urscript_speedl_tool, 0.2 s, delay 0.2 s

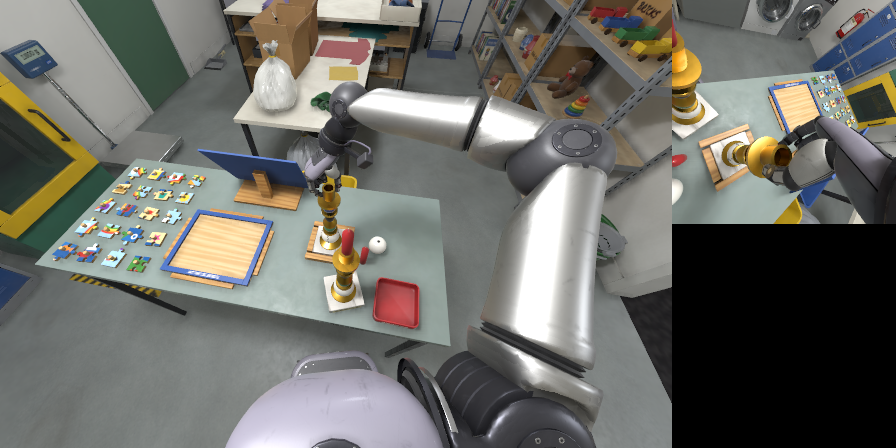R -18 416 369, 27 96 6, -95 28 -17, 16, tips 14 20 104, 13 60 105, 6 38 53, -9 36 47. Base. Head -5 57. Camera 680, 0 83 55, 100 0 0

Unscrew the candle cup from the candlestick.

speedl(in_tool([0.004, -0.002, -0.004, -0.01, -0.59, -2.06]), a=5)
rq_move(252)
set_thumb([0.000, 0.000, 0.000])
set_index([0.000, 0.000, 0.000])
set_middle([0.000, 0.000, 0.000])
set_ring([0.000, 0.000, 0.000])
set_base([0.000, 0.000, 0.00])
set_head([0.00, 0.00])
